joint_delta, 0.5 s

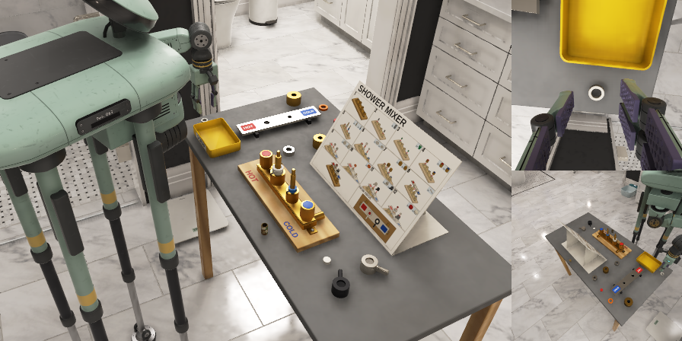R joints -96 97 74 129 74 98 68, 533 180 85, 0 -1 -100, -97 24 0, 47. Torso joints 619. Base. Camera -396 -980 1022, 55 54 -64, 70 -71 0

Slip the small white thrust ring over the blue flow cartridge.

R490485536488538487495500
